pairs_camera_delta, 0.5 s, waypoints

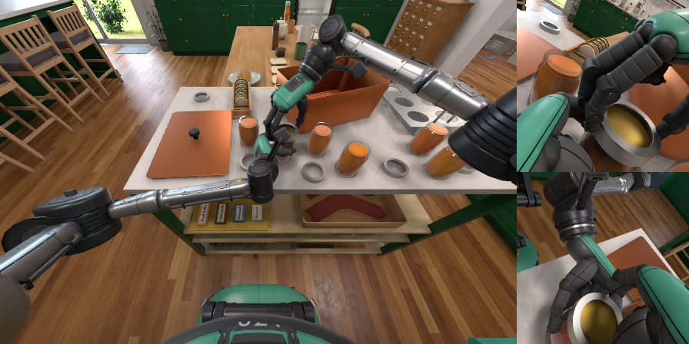R 78 -120 486, 1 61 79, -89 36 -27, 62, tips 15 9 124, 24 87 125, 6 86 125, -10 42 56, -22 42 51. L 77 -88 529, 69 -19 70, 64 60 -47, 56, tips 14 -9 124, 23 -79 125, 6 -81 125, -10 -42 56, -22 -42 51. Base. Head 0 43. Camera 416, 0 -61 -79

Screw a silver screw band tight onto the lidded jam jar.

R: position x=-1 y=+1 z=+0 rotation rx=+0.3 ry=+36.7 rz=+47.2 grip=-15 thumb thumb_x=+2 thumb_y=+24 thumb_z=-3 index index_x=-2 index_y=-12 index_z=+0 middle middle_x=+0 middle_y=-12 middle_z=-2 ring ring_x=+0 ring_y=+0 ring_z=+0 little little_x=+0 little_y=+0 little_z=+0 | L: position x=+0 y=+0 z=+0 rotation rx=+0.0 ry=+0.0 rz=-0.1 grip=-15 thumb thumb_x=+2 thumb_y=-36 thumb_z=-7 index index_x=-2 index_y=+19 index_z=-4 middle middle_x=+0 middle_y=+19 middle_z=-5 ring ring_x=+0 ring_y=+0 ring_z=+0 little little_x=+1 little_y=+0 little_z=+0 | base forward=+0 left=+0 turn_left=+0.0
